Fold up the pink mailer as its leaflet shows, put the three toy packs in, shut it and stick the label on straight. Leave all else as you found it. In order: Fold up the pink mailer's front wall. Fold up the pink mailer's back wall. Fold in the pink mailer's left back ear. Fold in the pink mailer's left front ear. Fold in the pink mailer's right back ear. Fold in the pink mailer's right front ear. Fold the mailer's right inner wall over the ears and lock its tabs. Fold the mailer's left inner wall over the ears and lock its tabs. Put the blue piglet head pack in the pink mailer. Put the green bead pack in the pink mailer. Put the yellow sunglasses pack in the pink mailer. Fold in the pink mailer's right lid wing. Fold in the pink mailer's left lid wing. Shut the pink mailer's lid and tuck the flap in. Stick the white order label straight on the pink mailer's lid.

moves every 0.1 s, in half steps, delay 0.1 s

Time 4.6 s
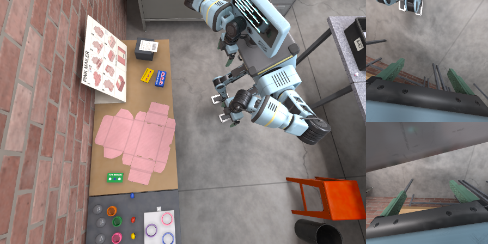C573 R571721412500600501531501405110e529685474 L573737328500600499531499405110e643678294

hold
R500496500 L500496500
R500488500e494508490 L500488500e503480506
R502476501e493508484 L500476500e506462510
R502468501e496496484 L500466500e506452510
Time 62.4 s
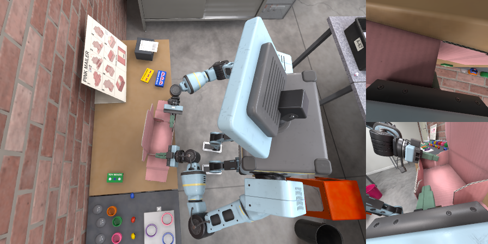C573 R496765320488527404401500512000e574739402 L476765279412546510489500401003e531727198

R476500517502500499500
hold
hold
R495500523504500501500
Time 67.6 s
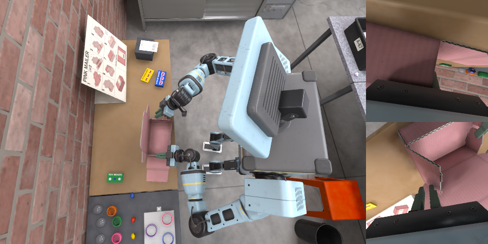C573 R476745332437576485492473404020e552726404 L475765279412546507492500400003e531728200

R500526481535500496525e457498456
R498530484531500498500
R497532486525500498504
R499538490518500498500
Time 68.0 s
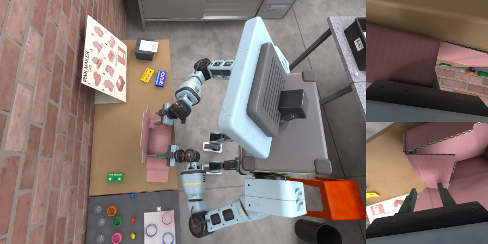C573 R476751328438578505491499400056e544726394 L475765279412546507492500400003e531728199

R500538494512500498500
R501540497510500499500
R501542502510500499496
R500540506508500499500
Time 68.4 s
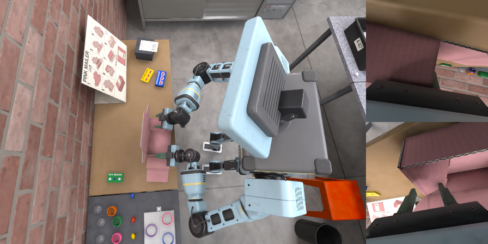C573 R476759327439578513491509401056e543728390 L475765279412546507492500400003e531728199

R501538510506500498486
R501534515506500498500
R502528516506500498500e505498509
R502518512
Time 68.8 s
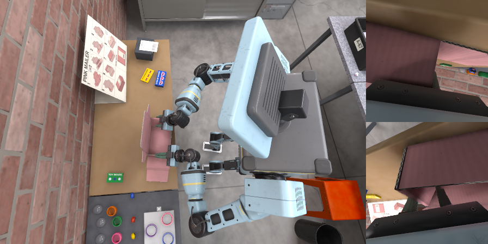C573 R476766329439578516491514401041e544730389 L476765279412546508491500400003e531728199

hold
hold
R499502503502500499483
hold
hold
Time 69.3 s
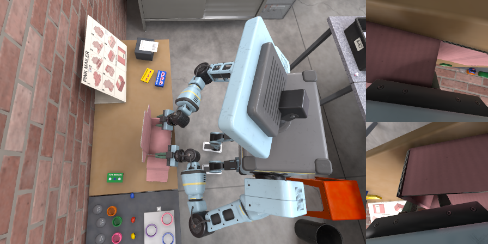C573 R476767330439578517491514401041e544729390 L476765279412546508491500400003e531728199

hold
R500502500498500501490
R498500501485500501490
R499498496473500503492
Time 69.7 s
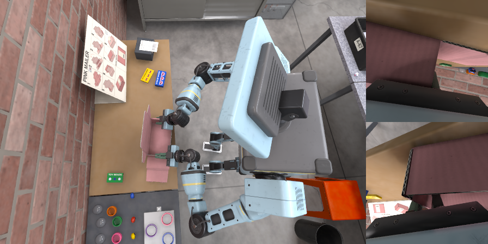C573 R476767331439578516491514401016e545729391 L475765279412546508491500400003e532728199

R499496498480502503485
hold
hold
R499498498502502499497
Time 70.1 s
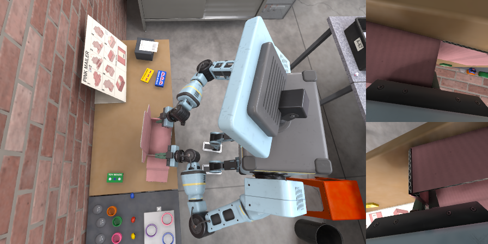C573 R476767331438579505492500400009e548730395 L475765279412546508491500400003e532728199

R499500498
R499508498
R499516498500502500508
R500522500
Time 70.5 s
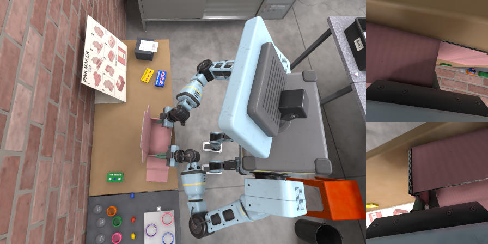C573 R476767331438579505492500400009e548730395 L475765279412546508491500400003e531728199

R501530502
R501538502
R501542502502502499508
R501540502
